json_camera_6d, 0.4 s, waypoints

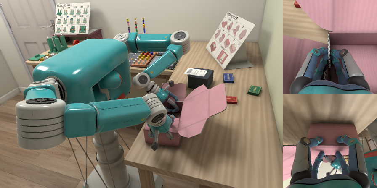R 83 133 778, 25 42 87, -57 -66 48, 49, tips 0 -32 123, 32 0 123, 0 31 122, -31 0 123. L 166 68 960, 78 60 16, 21 -2 -98, 1, tips 0 6 122, 9 0 122, 0 -8 122, -7 0 123. Base. Camera 609, -11 -84 -52
{"right": {"position": [0.083, 0.133, 0.778], "rotation": [-0.782, 0.619, -0.077, -0.572, -0.663, 0.482], "gripper": 0.049, "thumb": [0.000, -0.032, 0.123], "index": [0.032, 0.000, 0.123], "middle": [0.000, 0.031, 0.122], "ring": [-0.031, 0.000, 0.123]}, "left": {"position": [0.166, 0.068, 0.960], "rotation": [0.584, -0.798, 0.145, 0.214, -0.021, -0.977], "gripper": 0.001, "thumb": [0.000, 0.006, 0.122], "index": [0.009, 0.000, 0.122], "middle": [0.000, -0.008, 0.122], "ring": [-0.007, 0.000, 0.123]}, "base": [0.000, 0.000, 0.000]}

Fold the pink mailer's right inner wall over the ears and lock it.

{"right": {"position": [0.091, 0.149, 0.791], "rotation": [-0.795, 0.569, -0.211, -0.528, -0.478, 0.702], "gripper": 0.051, "thumb": [0.000, -0.032, 0.123], "index": [0.032, 0.000, 0.123], "middle": [0.000, 0.032, 0.124], "ring": [-0.032, 0.000, 0.123]}, "left": {"position": [0.167, 0.081, 0.969], "rotation": [0.588, -0.797, 0.137, 0.215, -0.008, -0.977], "gripper": 0.000, "thumb": [0.000, -0.015, 0.106], "index": [-0.021, 0.000, 0.098], "middle": [0.000, 0.021, 0.097], "ring": [0.024, 0.000, 0.096]}, "base": [0.000, 0.000, 0.000]}
